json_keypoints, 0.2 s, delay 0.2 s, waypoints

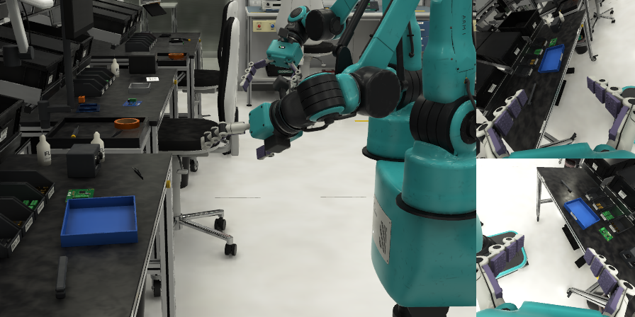R 352 -353 279, 46 60 -66, 83 -56 6, 116. L 439 181 276, 56 -64 -53, -82 -48 -30, 116. Camera 450 1468 643, -2 -96 -29, -100 2 0
{"right": {"points": [297.0, -424.3, 358.3, 295.5, -314.6, 274.7, 407.7, -391.0, 283.1]}, "left": {"points": [371.3, 257.4, 339.0, 383.0, 148.1, 255.7, 494.9, 214.0, 296.1]}}

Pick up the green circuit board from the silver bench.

{"right": {"points": [364.5, -422.8, 335.3, 349.5, -330.6, 233.9, 473.5, -377.4, 264.0]}, "left": {"points": [371.5, 256.8, 339.3, 383.3, 147.5, 256.0, 495.2, 213.3, 296.4]}}
